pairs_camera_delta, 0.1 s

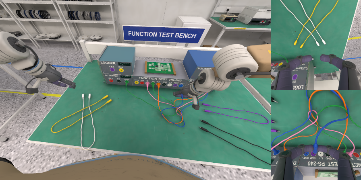R 265 38 527, 4 30 95, -99 -8 6, 7, tips 0 -13 130, 0 11 130. L -331 -16 455, 6 40 92, -98 -15 13, 19, tips 0 18 130, 0 -17 130. Base. Camera 1383, 0 -64 -77

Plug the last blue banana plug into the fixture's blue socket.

R: position x=+3 y=+0 z=+1 rotation rx=+0.0 ry=-0.2 rz=+0.1 grip=-7 thumb thumb_x=+0 thumb_y=+8 thumb_z=-4 index index_x=+0 index_y=-14 index_z=-8 | L: position x=+3 y=+0 z=-1 rotation rx=+0.0 ry=-0.2 rz=+0.1 grip=-1 thumb thumb_x=+0 thumb_y=+0 thumb_z=+0 index index_x=+0 index_y=+0 index_z=+0 | base forward=-1 left=-39 turn_left=+0.2
